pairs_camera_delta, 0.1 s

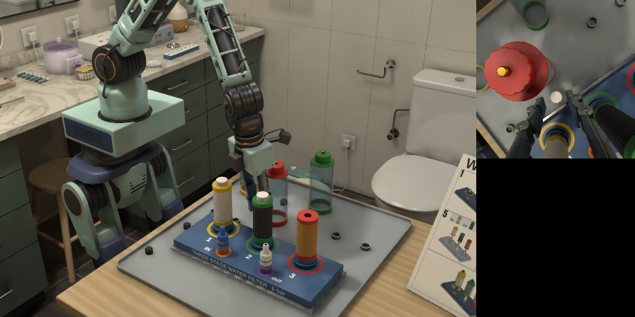R 50 113 1322, 14 84 53, 53 39 -75, 41. Base. Camera 794, -2 -88 -47

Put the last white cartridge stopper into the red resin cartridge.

position x=+0 y=+4 z=+2 rotation rx=-0.1 ry=+0.1 rz=-0.1 | base forward=+0 left=+0 turn_left=+0.0
